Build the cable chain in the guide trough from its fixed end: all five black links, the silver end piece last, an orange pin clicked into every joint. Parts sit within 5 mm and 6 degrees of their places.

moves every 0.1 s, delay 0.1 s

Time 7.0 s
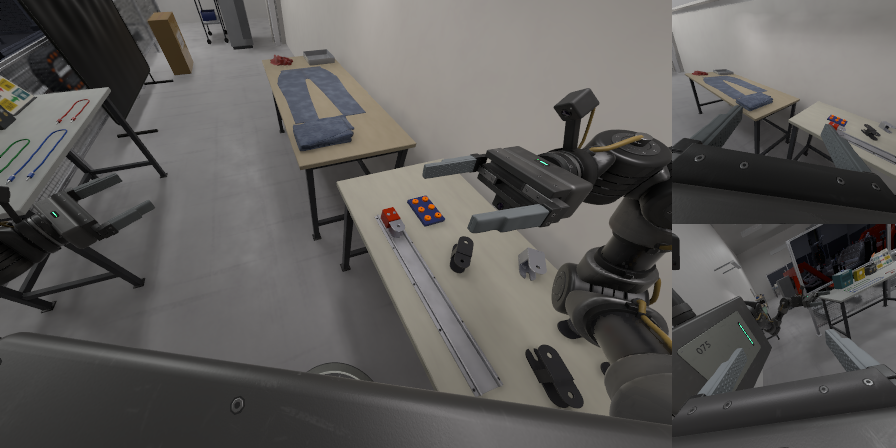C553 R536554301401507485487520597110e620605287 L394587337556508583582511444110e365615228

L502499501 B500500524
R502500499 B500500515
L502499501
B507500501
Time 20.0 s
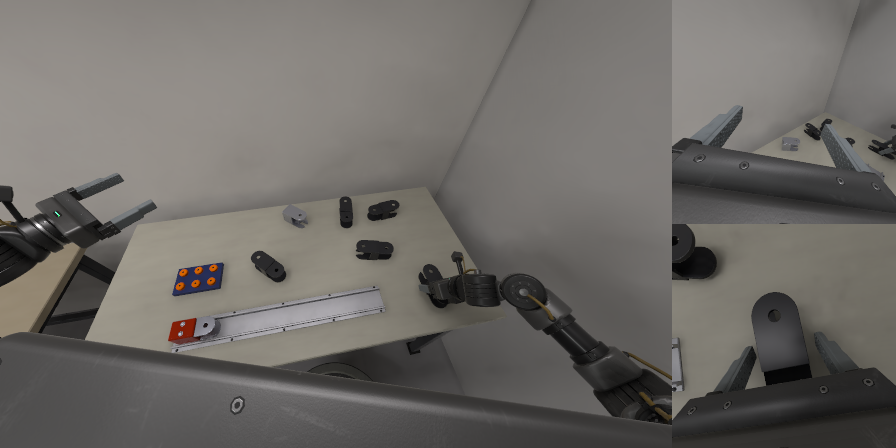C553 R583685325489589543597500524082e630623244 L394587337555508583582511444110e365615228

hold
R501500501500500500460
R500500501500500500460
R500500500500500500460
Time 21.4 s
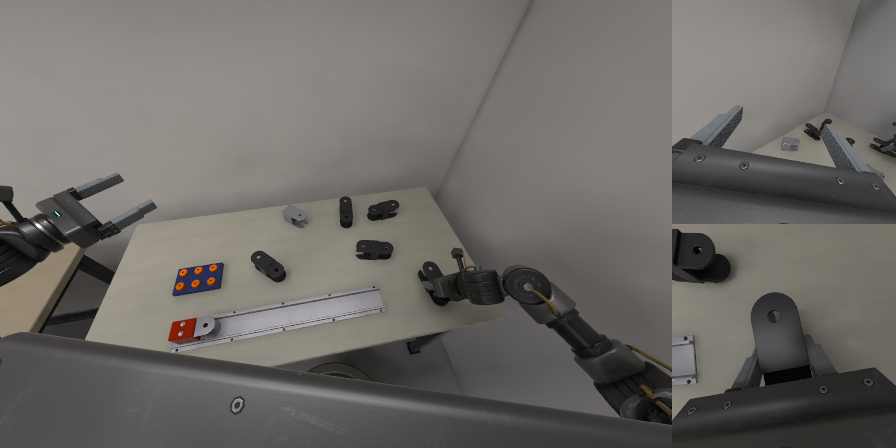C553 R579678325487589543596500529052e631621247 L394587337555508583582511444110e365615228

R447480497500485500500e489492544
R441488497499484500500e488489548
R439491496499483500500e483485551
R439493496499483500500e480484552
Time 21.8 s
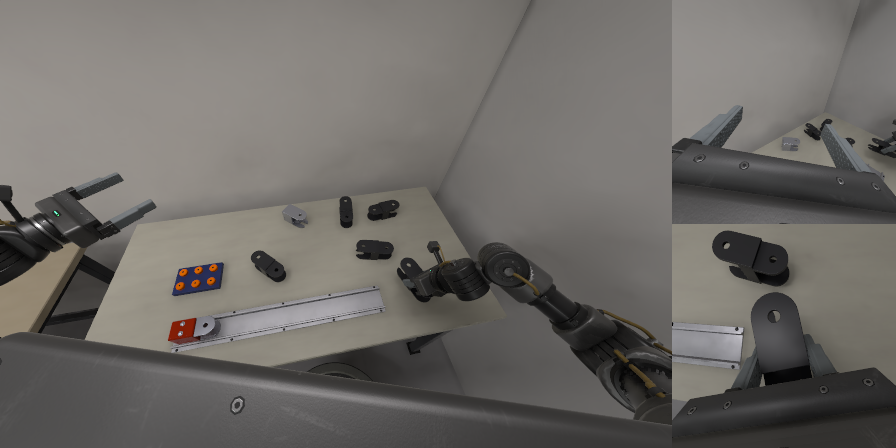C553 R559670324478589540588500548052e627618263 L394587337555508583582511444110e365615228

R439493495500484500500e475483552
R440493495500484500500e469485549
R440493495500484500500e464485546
R440494495499484500500e460488542
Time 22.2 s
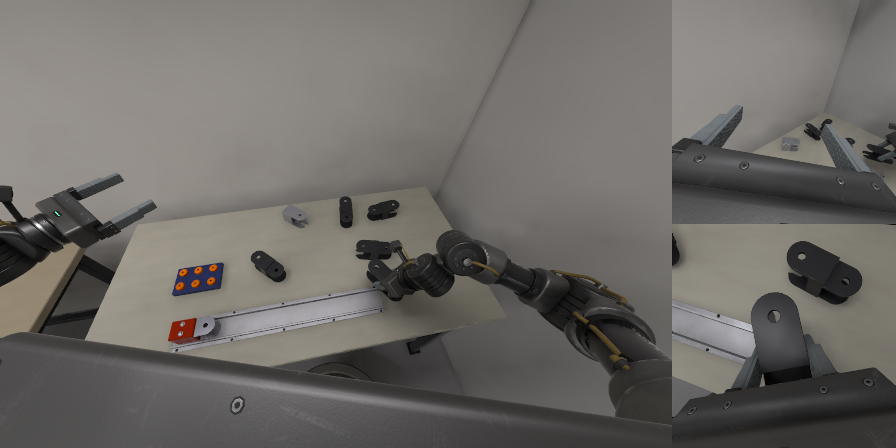C553 R535668322470589534575500566052e617612283 L394587337555508583582511444110e365615228

R440493495499484500500e457487539
R441493495500484500500e454490533
R441493495500485500500e453494527
R444493495500485501500e453497520
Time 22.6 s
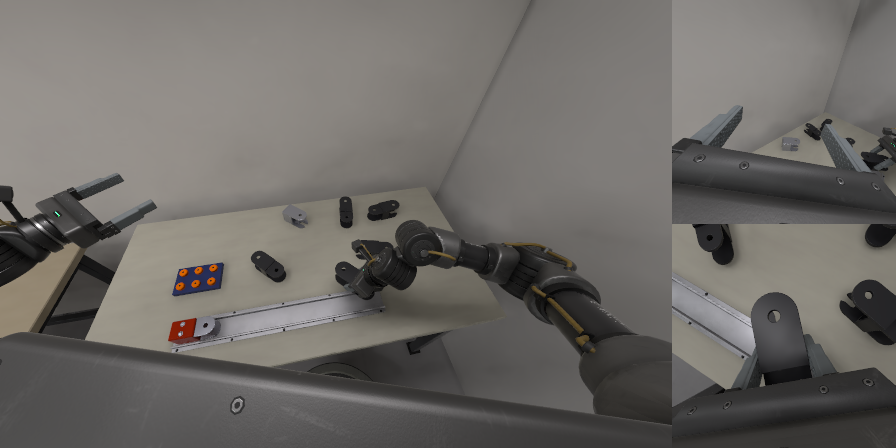C553 R511666320464589526558500581052e600607299 L394587337555508583582511444110e365615228

R448493496500486501500
R460494497500489500500
R474497497500493500500
R488498498
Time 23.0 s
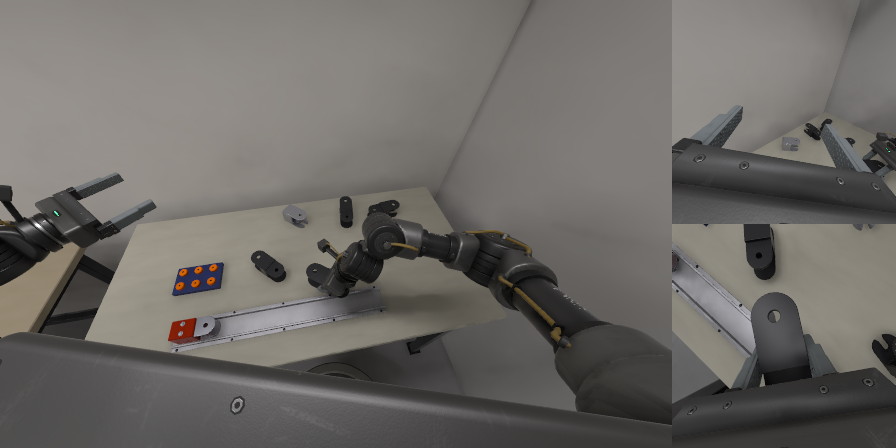C553 R492663319460589519543500590052e583606306 L395587337555508583582511444110e365615228

hold
R500499500
hold
hold
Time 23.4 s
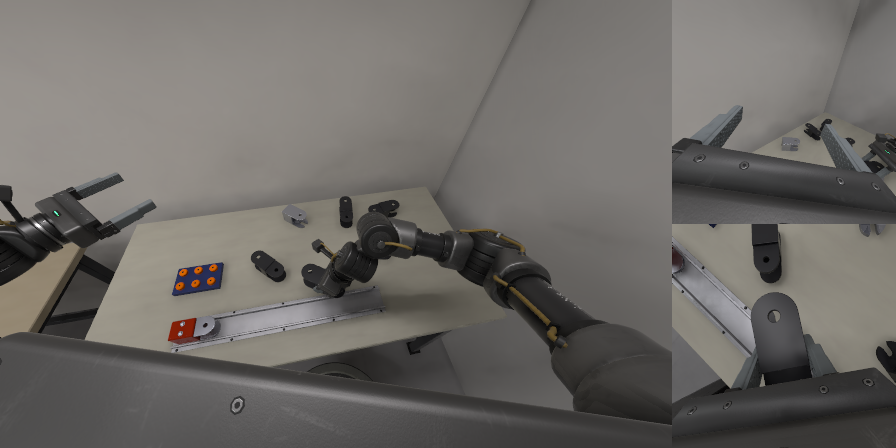C553 R490663319459589519542500591052e579606307 L394587337555508583582511444110e365615228

B500500503
B500500512
B500500525
L499500498 B500500539
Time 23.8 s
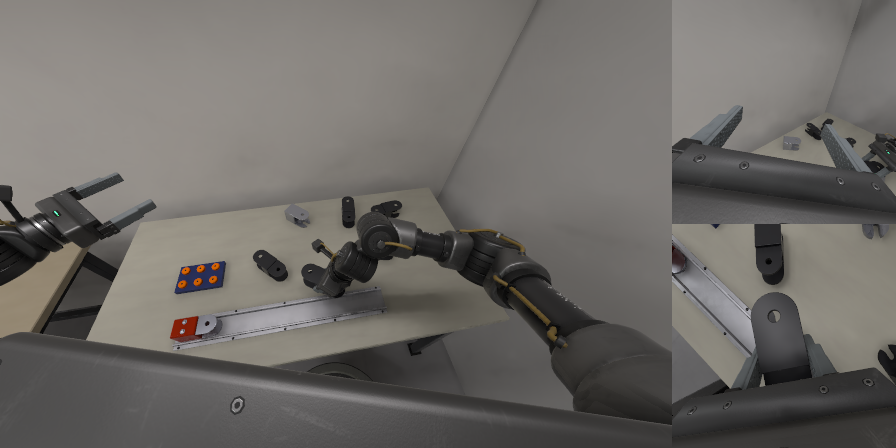C553 R490663319459589519542500591052e580606305 L394587337555508583582511444110e365615230

B500500551
R498499499 L498500498 B500500561
R498500499500499500500 B500500568
L499500499 B500500573
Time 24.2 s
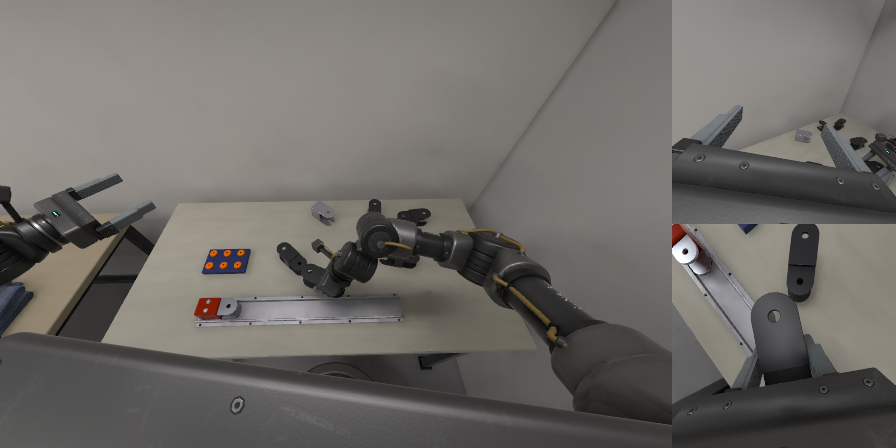C553 R489663319459589519542500591052e581606304 L394587337555508583582511444110e366615231

B500500577
B500500575
B500500573
B500500568
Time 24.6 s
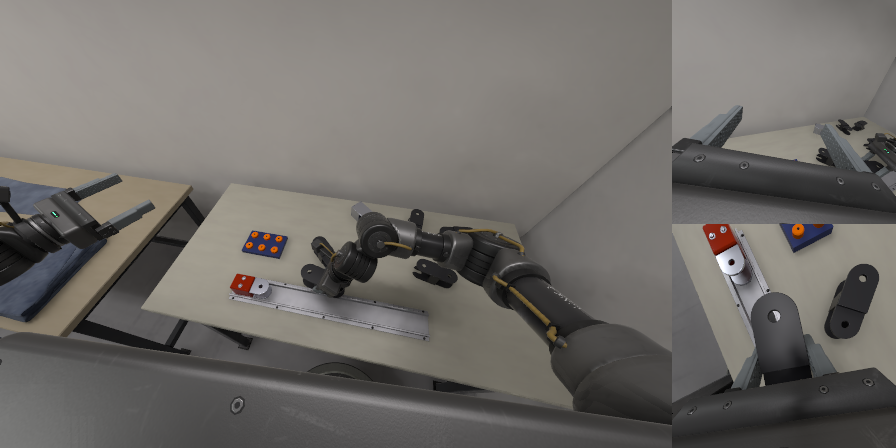C553 R489663319459589518541500591052e582606304 L394587337556508583582511444110e366615232

R501499500 B500500561
B500500551
L502499500 B500500540
B500500527
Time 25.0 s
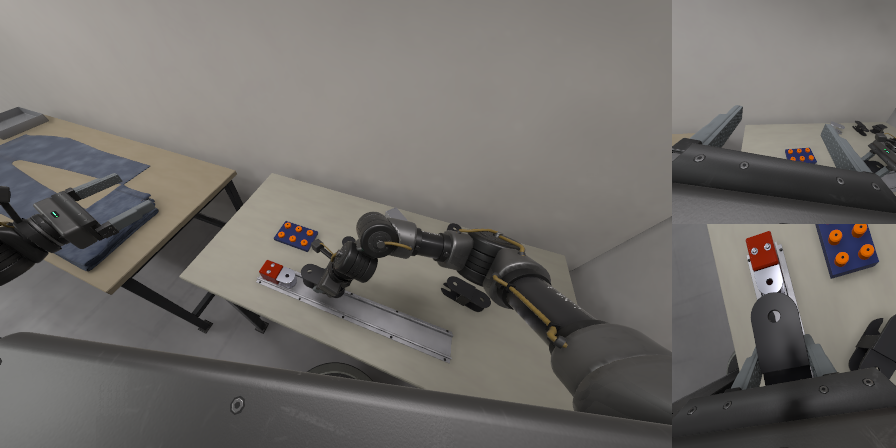C553 R490663319459589519541500591052e581606305 L394587337556508583582511444110e366615230

L502499501 B500500512
R502500501 L503500502
hold
hold
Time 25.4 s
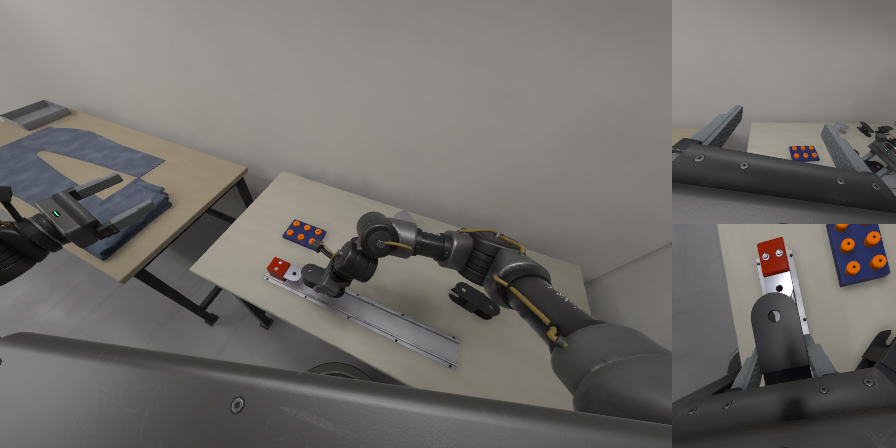C553 R490663319459589519541500591052e579606307 L395587337556508583582511444110e365615228

hold
L499499499
hold
hold
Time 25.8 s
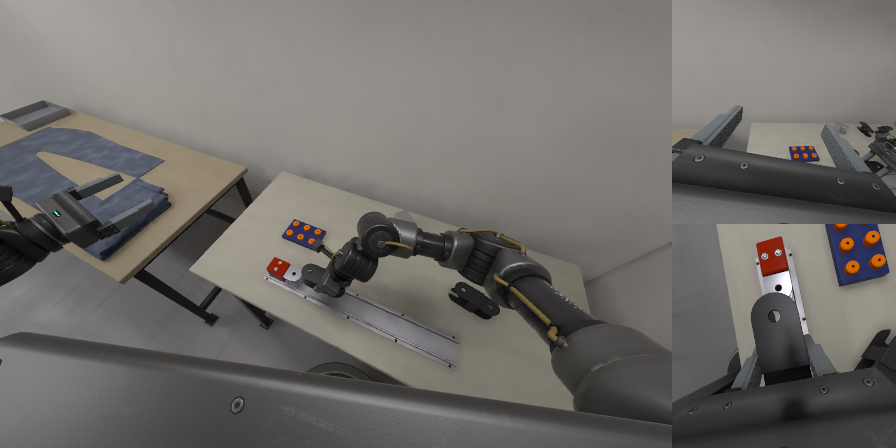C553 R490663319459589519541500591052e580606307 L394587337555508583582511444110e365615228

hold
R501505499
R502511498500501500500
R500522498
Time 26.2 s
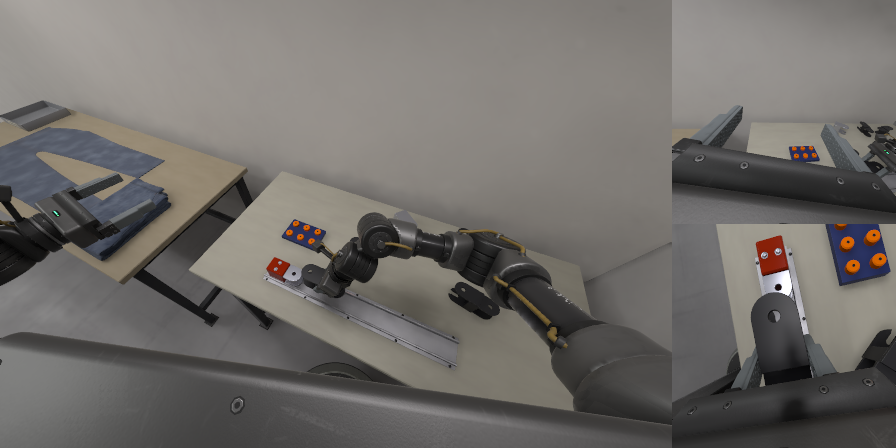C553 R490664319459589518541500591052e580606306 L394587337555508583582511444110e365615228

R497529499500502500500
R495530501
R495526502
R495518502
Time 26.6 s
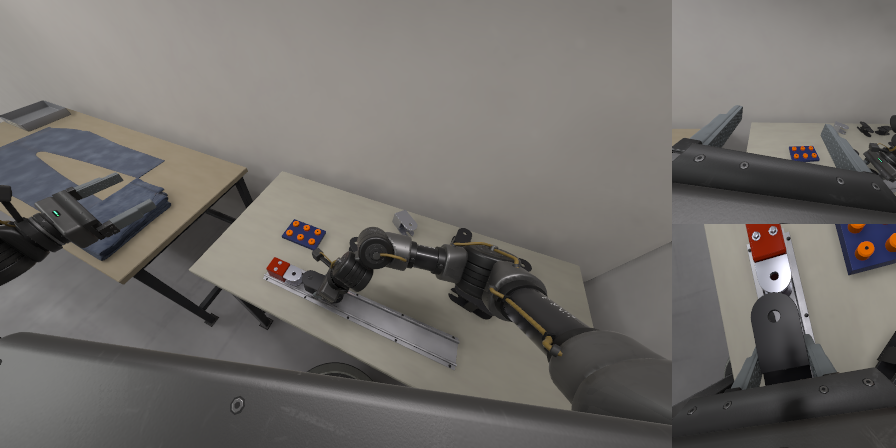C553 R488675319460589519543500590052e579612302 L394587337555508583582511444110e365615228

R497512501
R498506501
R499504500
R499502500
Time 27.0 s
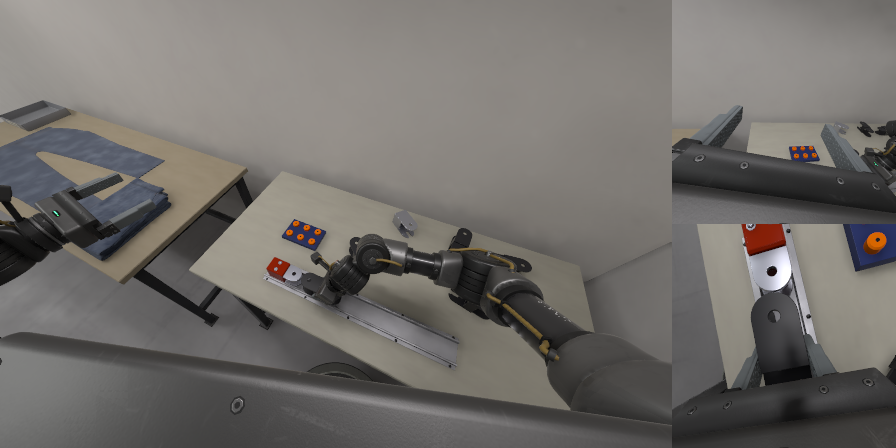C553 R487680319459589519543500590052e579615300 L394587337555508583582511444110e365615228

R500501500
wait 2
R501500500
R502502502
R502503504
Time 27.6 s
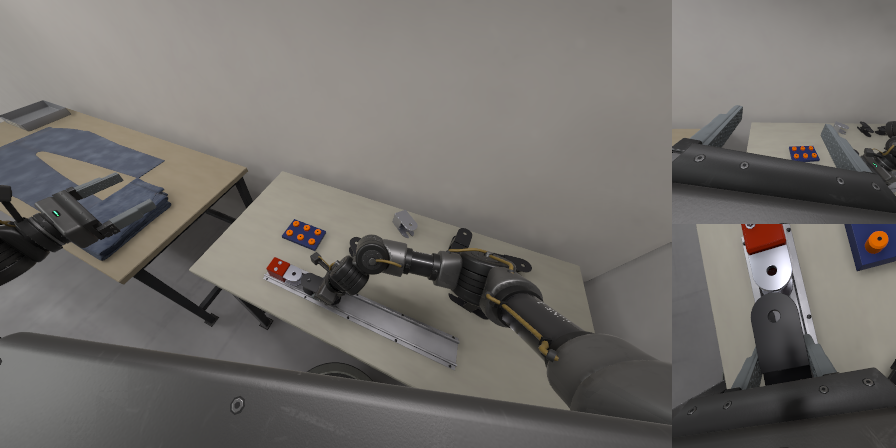C553 R487680320459589519543500590052e578615300 L394587337555508583582511444110e365615228

R501504504
R499504503
R498505502
R497504501
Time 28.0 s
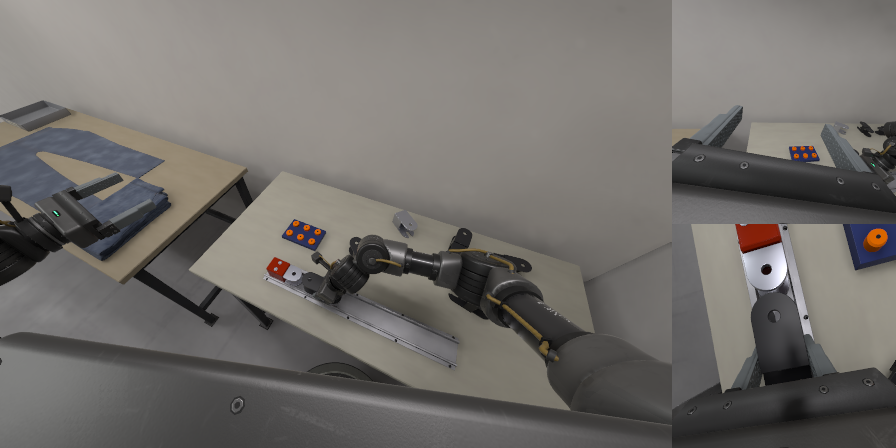C553 R487682321459589519543500590052e578615300 L394587337555508583582511444110e365615228

R497504501
R497504502
R496504502
R495502502
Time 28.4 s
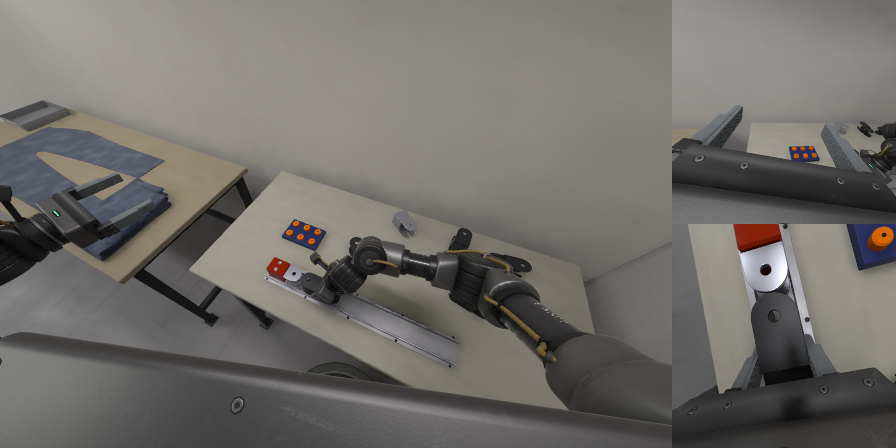C553 R486684322459589519543500590052e577616299 L394587337555508583582511444110e365615228

R495501502
R495501503
R494501503
R494501503
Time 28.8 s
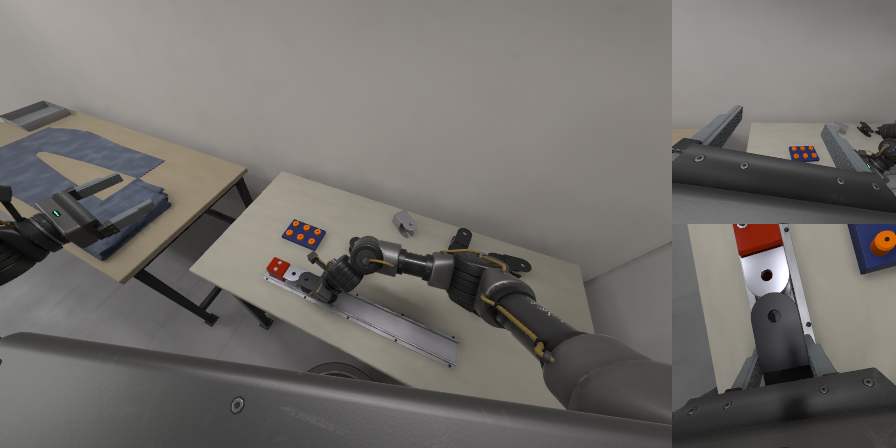C553 R484684323459589519543500590052e575616300 L394587337555508583582511444110e365615229

R494501503
R494501503
R494501503
R494501503
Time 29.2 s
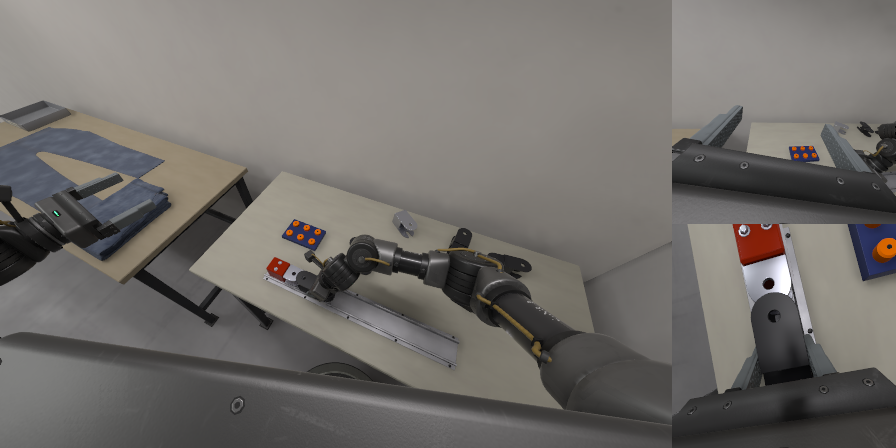C553 R482684324459589519543500590052e572615300 L394587337555508583582511444110e365615229

R495501503
R495501503
R494501503
R494501503
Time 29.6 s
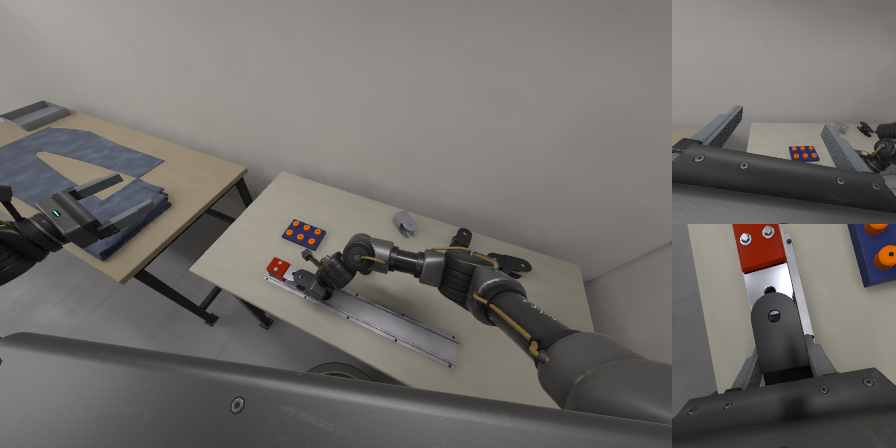C553 R480684325459589519543500590052e570615301 L394587337555508583582511444110e365615228

R494501503
R495501503
R495501503
R494501503
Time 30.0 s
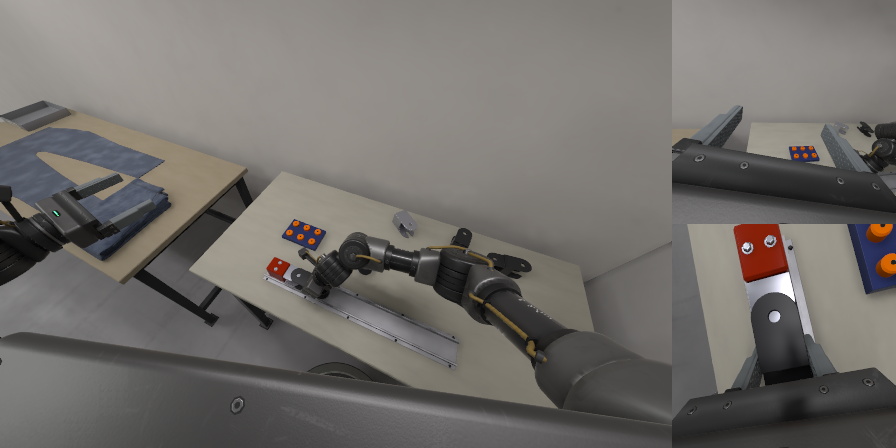C553 R477684326459589519543500590052e568614301 L394587337555508583582511444110e365615228

R494501503
R494501503
R495501503
R495501503
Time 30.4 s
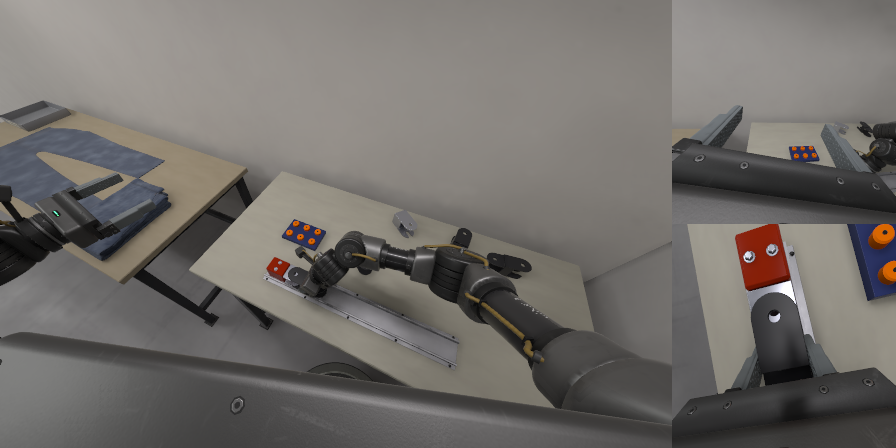C553 R475684327459589519543500590052e565614302 L394587337555508583582511444110e365615228

R494501503
R495501503
hold
hold
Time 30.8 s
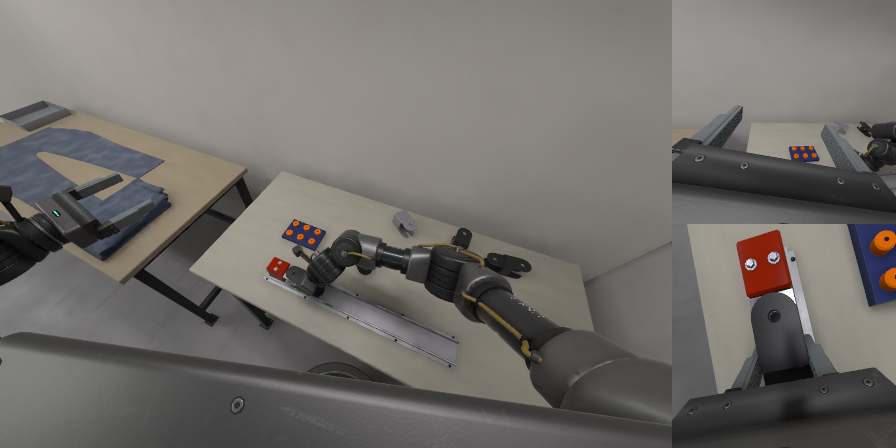C553 R473684328459589519543500590052e563613302 L394587337555508583582511444110e365615229

hold
R499500501500500500522 L504506503498499501460
R501500500 L511512505497499502460
L523522508494497504460
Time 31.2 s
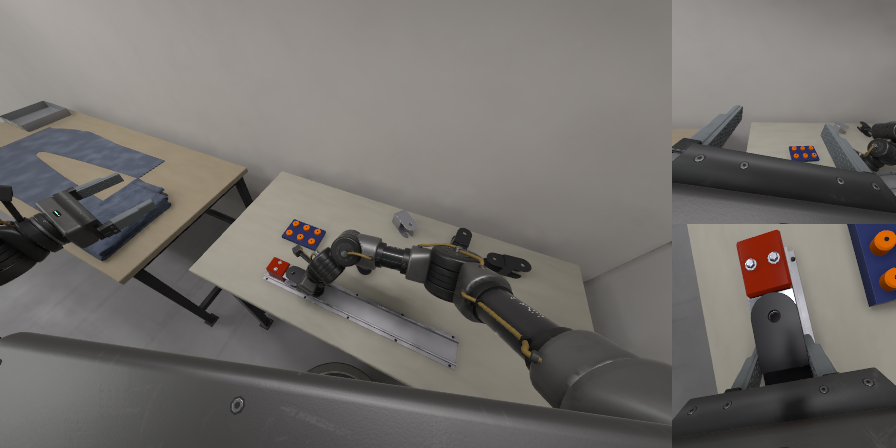C553 R473684328459589519543500590052e563613302 L395587338555509583582511444110e365615229

R501499500 L532531511491496505460
R501492500 L540537512488495506460
R501483500 L542540512488495507469
R502470501501503500500 L542541512488495507500
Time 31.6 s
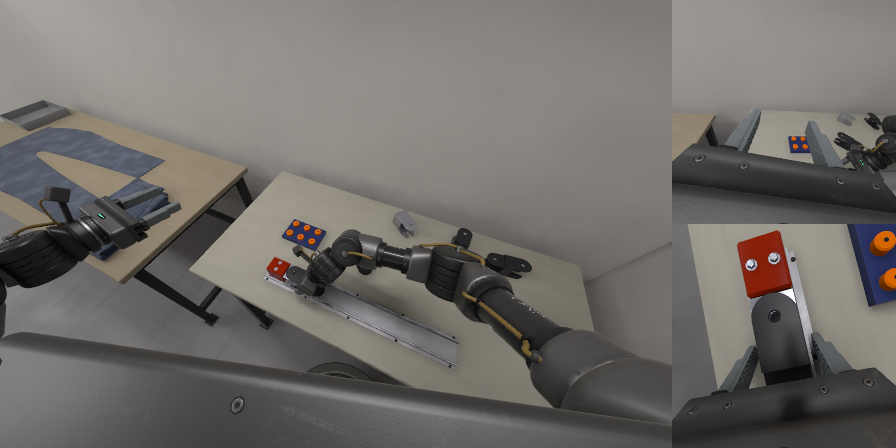C553 R473683328459589519543500590074e564613302 L407599342550522584584510447056e366617232

R505461502501507500508 L541541513487495506500
R517461507500512501500 L541541513487495506500
R531471512500517501500 L541540512487495506500
R543484515500520501500e529501498 L543540511487495506500e517511549
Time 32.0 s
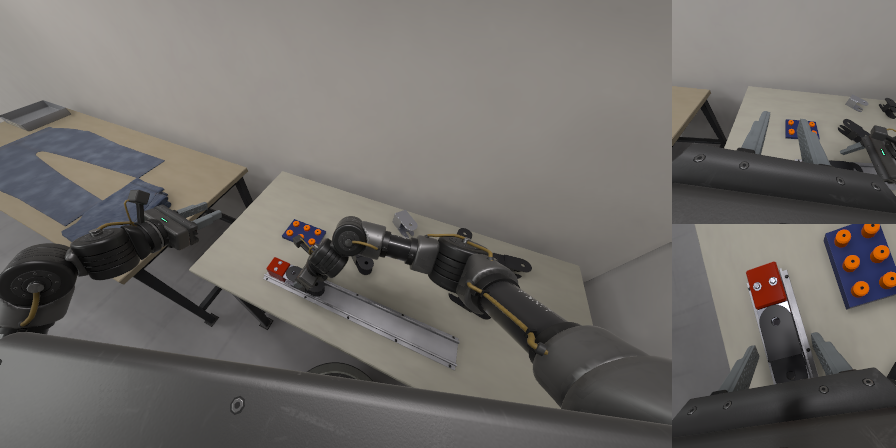C553 R476670329460589524551500586079e566609306 L423615347542540582587509451039e368620245

R548494515501520501500 L542539512487495505500e522511552
R550501516501520501500 L542540512486495505500e527511554
R549504516501520500500 L542540512486495505500e525504556
R548505516500520500500 L542539511487495504500e521492557
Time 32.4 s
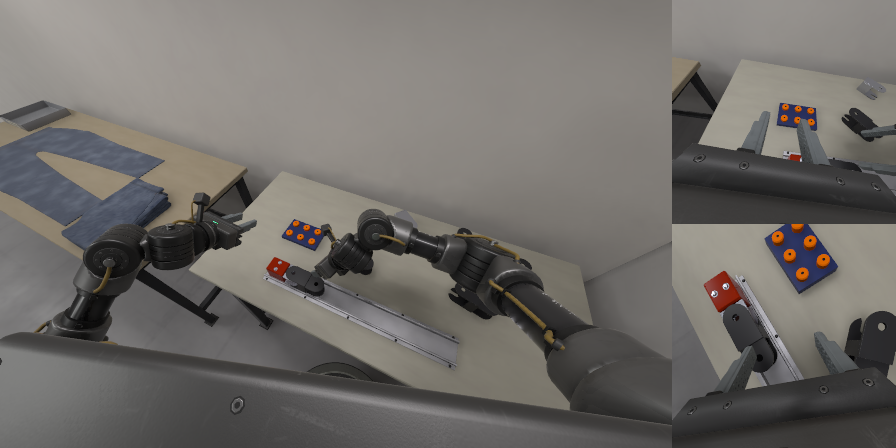C553 R494666335467588534572500569082e579610304 L440631352532557575590507456039e377625265

R549505516501520500500 L541540511486495504500e519486560
R547506515501520500500 L540540510486496504500e524484559
R544505513501518500500 L541541511486496504500e531485556
R534504510501514501500 L539543512486495504500e538491547
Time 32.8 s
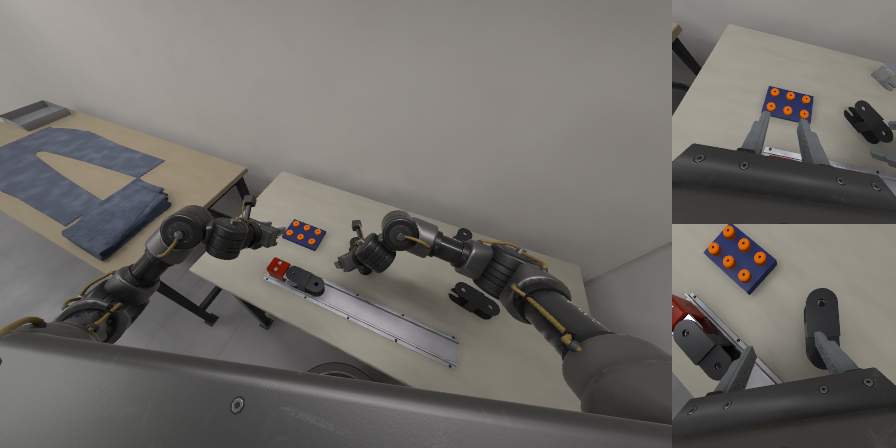C553 R514668341478588543589500546082e591611300 L457647357524571566592504462039e386621287

R522502507501509500500 L535544513486495503500e544501533
R510501503 L530545514486495502500e543507521
R503500501 L523543514487496502500
R500500500500500500500 L514534512491497501500
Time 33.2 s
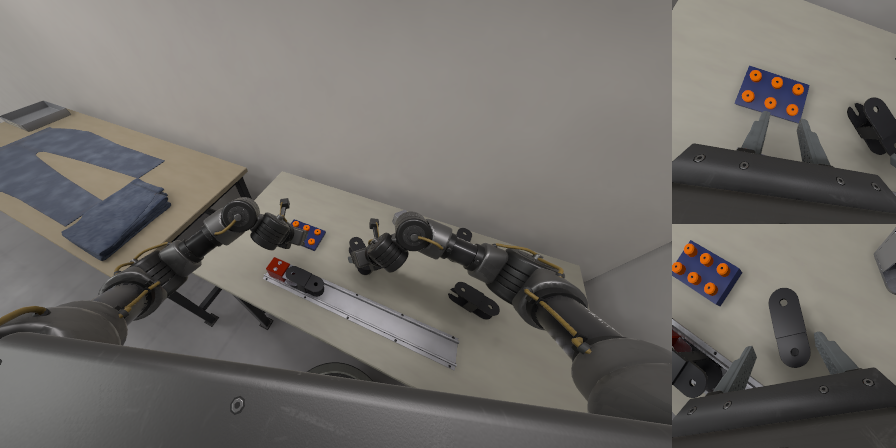C553 R523669344484587546594500533082e596611298 L470665362516584552595502468039e402620302

L507523508495499500500
L502511504498500500500
hold
hold
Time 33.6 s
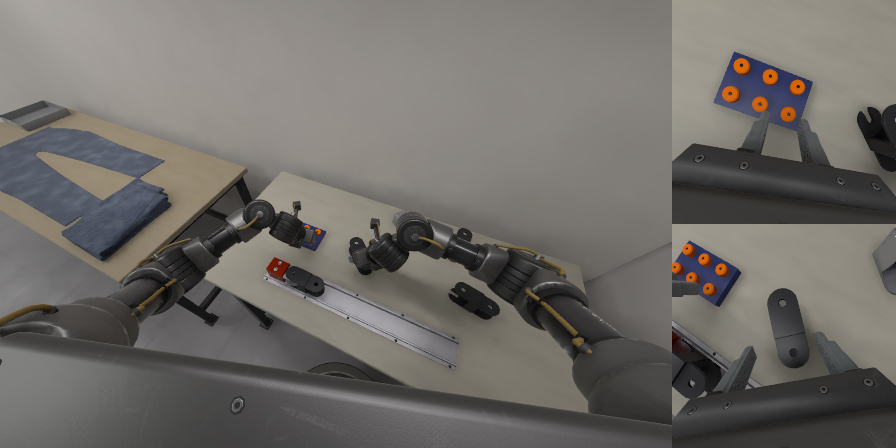C553 R524669344484587546594500533082e597611297 L475675366514588545595500470039e409621304

hold
hold
L502504501
L505509503
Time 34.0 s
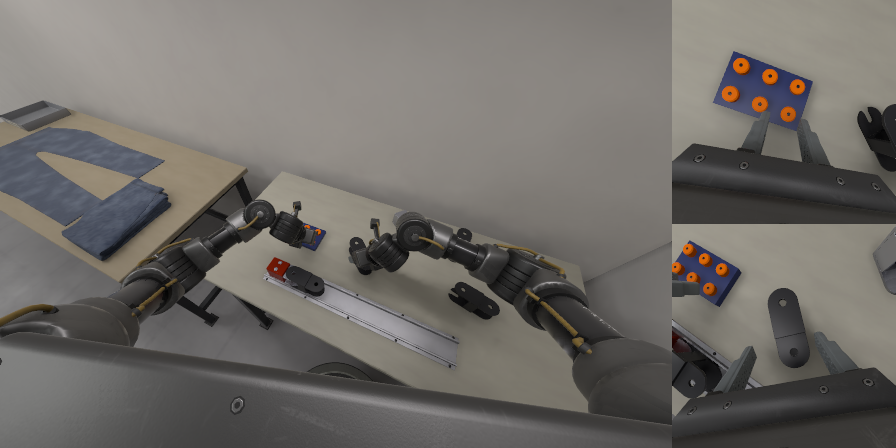C553 R524669344484587546594500533082e597611297 L475675366514588545595500470039e409621304

L507516505
L508520507
L506518508500499500500
L503513506
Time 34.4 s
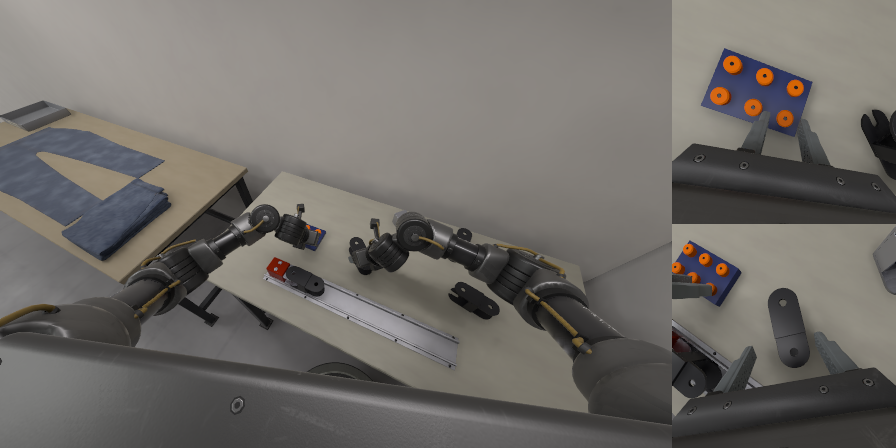C553 R524669344484587546594500533082e597611297 L477681368514589544595500470039e411622305

L501508504
L501504502
hold
hold
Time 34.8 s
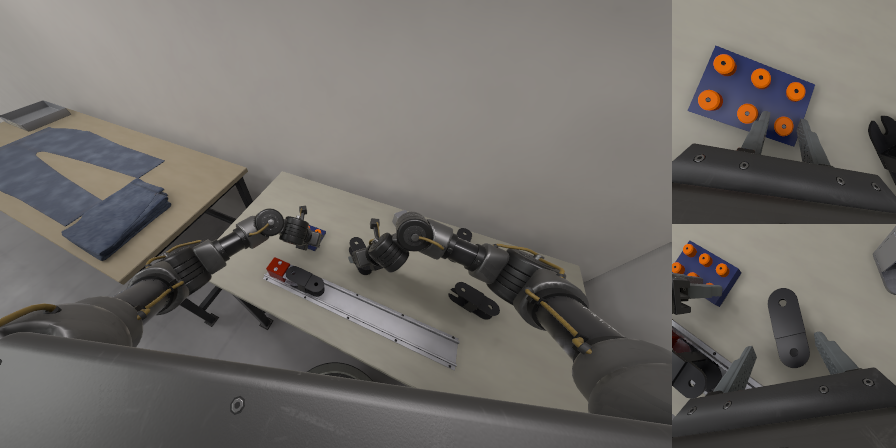C553 R524669344484587546594500533082e597611297 L478685370513589545596500471039e412622305

L500500499500500500474
hold
hold
L500500500
hold
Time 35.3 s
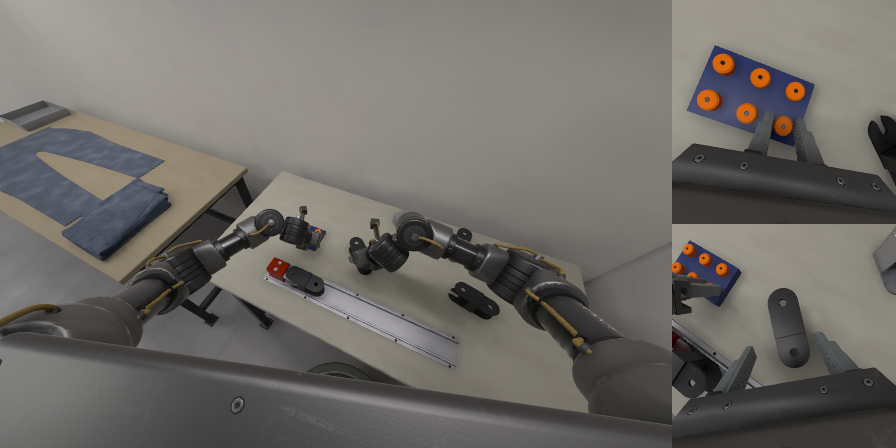C553 R524669344484587546594500533082e597611297 L478685370513588545596500471025e412622305

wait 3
L500492500
L499483498
L496472488
L493466474500501500500
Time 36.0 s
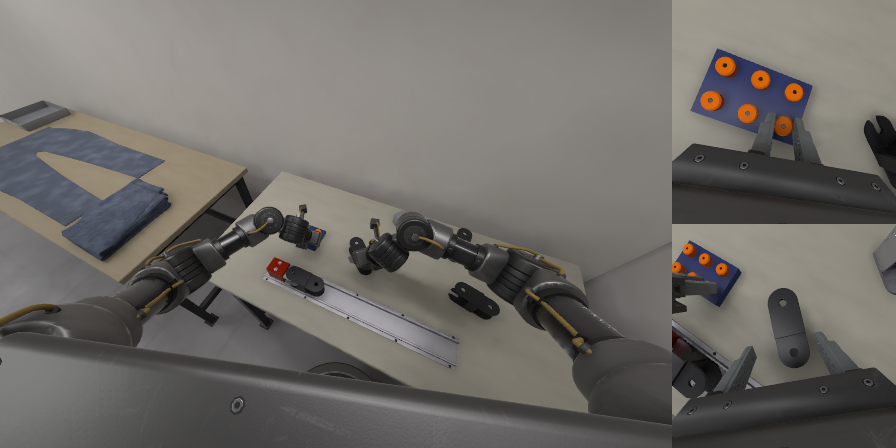C553 R524669344484587546594500533082e597611297 L478682370514588545596500471025e412622305

L488469461e489501494
L484475452e481490502
L483483448500500501500e471470517
L482488447e469453530
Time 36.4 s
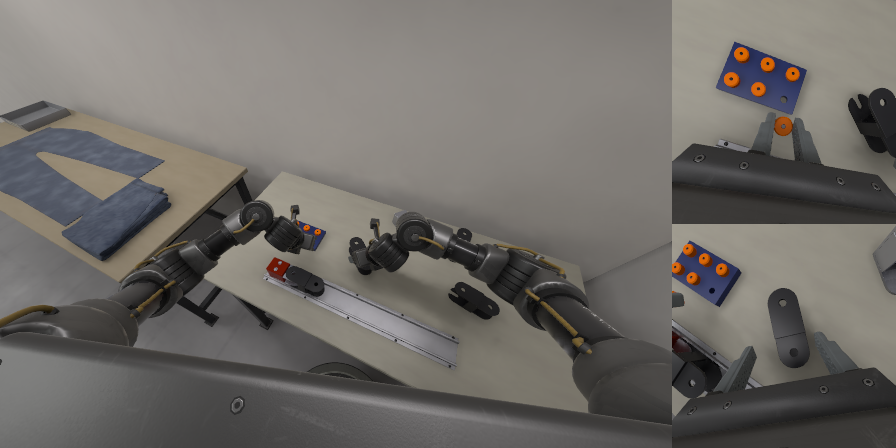C553 R524669344484587546594500533082e597611297 L474670356515588546595500470025e407621304

L481493447498501501500e476448532
L482497449e488452530
L485502458e496467521
L489507471e499483511
